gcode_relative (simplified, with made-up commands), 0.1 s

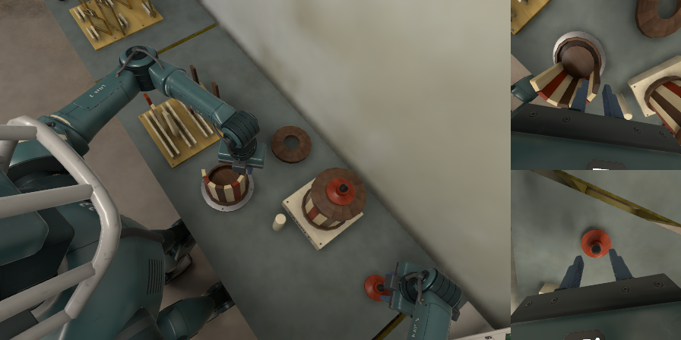R 548 -392 74, 0 0 -100, -84 -54 0, 47. L 410 80 164, 0 0 -100, 71 -70 0, 26. Base. Camera 256 -169 871, 24 30 -93, 81 -58 2

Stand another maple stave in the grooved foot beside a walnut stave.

T2 G91 G1 X4.4 Y13.6 Z5.1 A0.0 B0.0 C2.3 S26.4
